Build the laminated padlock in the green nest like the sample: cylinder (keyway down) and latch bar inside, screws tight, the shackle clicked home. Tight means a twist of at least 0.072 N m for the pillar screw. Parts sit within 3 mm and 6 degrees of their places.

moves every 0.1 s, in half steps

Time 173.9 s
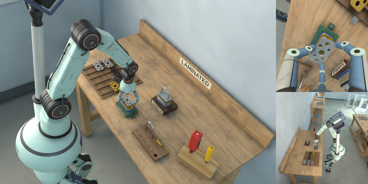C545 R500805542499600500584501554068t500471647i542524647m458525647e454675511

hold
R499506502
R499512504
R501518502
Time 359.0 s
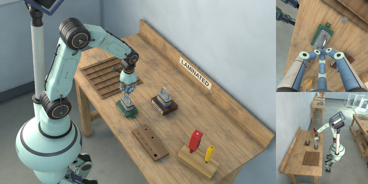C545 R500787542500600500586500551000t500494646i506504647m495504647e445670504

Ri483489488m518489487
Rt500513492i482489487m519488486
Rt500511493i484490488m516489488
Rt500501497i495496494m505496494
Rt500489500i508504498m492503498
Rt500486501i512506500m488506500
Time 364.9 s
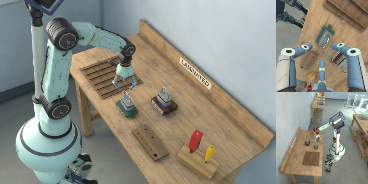C545 R496773539500600500586500551061t500462646i533519647m467519647e434666497

done
